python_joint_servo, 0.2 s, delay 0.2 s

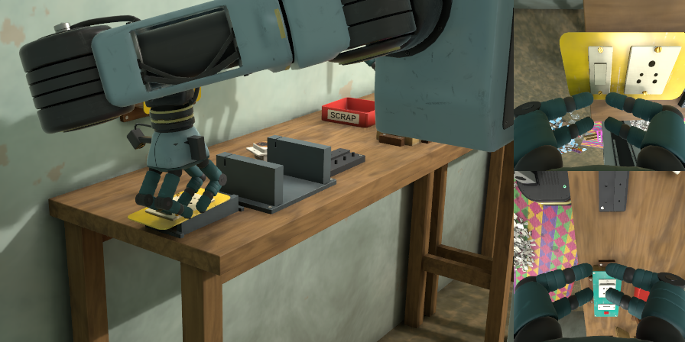R joints 104 91 -104 108 -90 89 -163, 394 -432 144, 0 0 -100, 100 0 0, 14, tips 19 -15 109, 19 15 109, -19 15 109, -19 -15 110. L joints 72 44 -89 110 -100 85 -25, 400 148 32, -11 -4 -99, -1 -100 4, 13, tips 19 15 109, 19 -15 109, -19 -15 109, -19 14 109. Torso joints 673. Base. Camera -313 898 434, 59 -75 -31, -79 -62 0
right.servo_j([1.809, 1.592, -1.823, 1.886, -1.568, 1.553, -2.849])
right.gripper.move(0.014)
right.move_thumb(0.019, -0.015, 0.109)
right.move_index(0.019, 0.015, 0.109)
right.move_middle(-0.019, 0.015, 0.109)
right.move_ring(-0.019, -0.015, 0.110)
left.servo_j([1.248, 0.768, -1.547, 1.913, -1.752, 1.479, -0.434])
left.gripper.move(0.013)
left.move_thumb(0.019, 0.015, 0.109)
left.move_index(0.019, -0.015, 0.109)
left.move_middle(-0.019, -0.015, 0.109)
left.move_ring(-0.019, 0.014, 0.109)
torso.move(0.673)
base.move(0.000, 0.000, 0.000)

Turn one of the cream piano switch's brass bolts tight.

right.gripper.move(0.013)
right.move_middle(-0.019, 0.016, 0.109)
left.servo_j([1.165, 0.835, -1.474, 1.990, -1.844, 1.337, 0.592])
left.move_middle(-0.019, -0.014, 0.109)
